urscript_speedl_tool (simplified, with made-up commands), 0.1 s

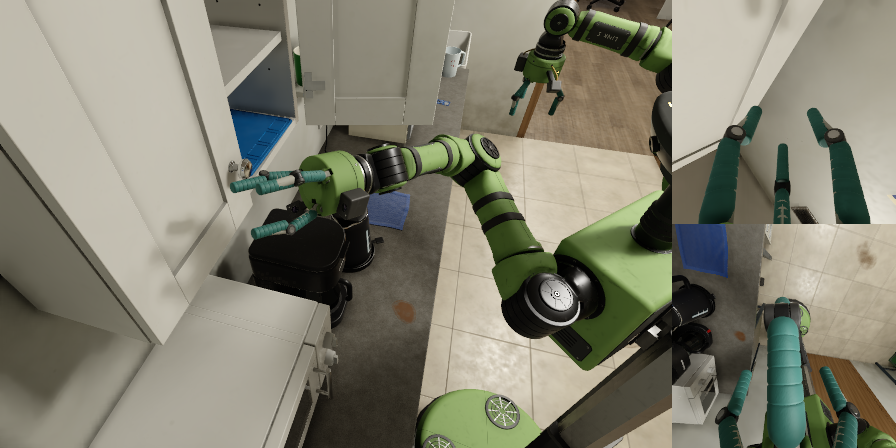R 500 562 946, 0 100 0, 88 0 47, 102. L -104 322 343, -74 -28 -61, 12 84 -54, 60. Camera 1966, -2 73 69, 100 2 0

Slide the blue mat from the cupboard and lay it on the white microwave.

right: speedl(in_tool([0.000, 0.000, 0.000, 0.00, 0.00, 0.00]), a=5)
right: rq_move(0)
left: speedl(in_tool([0.021, -0.057, -0.045, 0.18, 0.00, 0.69]), a=5)
left: rq_move(104)
